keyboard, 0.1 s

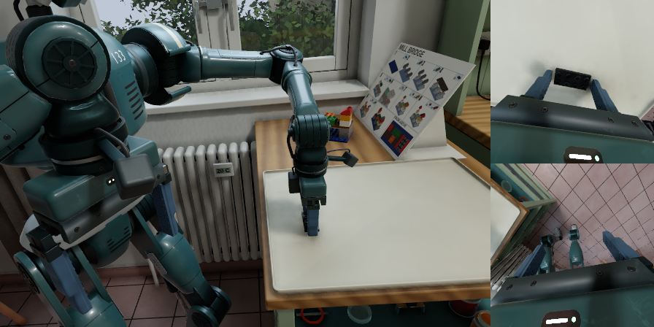R -148 239 253, 0 100 0, -53 0 -85, 110. L 105 446 557, 0 100 1, -5 1 -100, 73. Base. Camera 1315, -4 47 88, 100 9 0

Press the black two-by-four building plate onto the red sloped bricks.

-
